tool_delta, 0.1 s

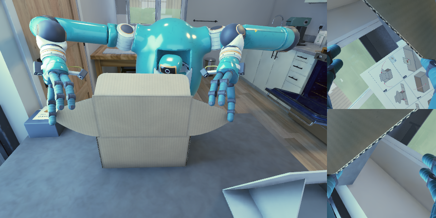R -257 239 376, 25 69 -68, 64 -64 -42, 115, tips 0 -67 146, 12 66 146, -12 65 147. L 171 229 402, -17 68 -71, 57 66 50, 117, tips 0 68 145, 12 -66 147, -12 -66 147. Base. Camera 498, 2 50 86, 100 -4 0

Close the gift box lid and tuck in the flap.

R524483475501503503501t500500500i500500500m500500500 L523518476499502499501i500500500m500500500 B500500500
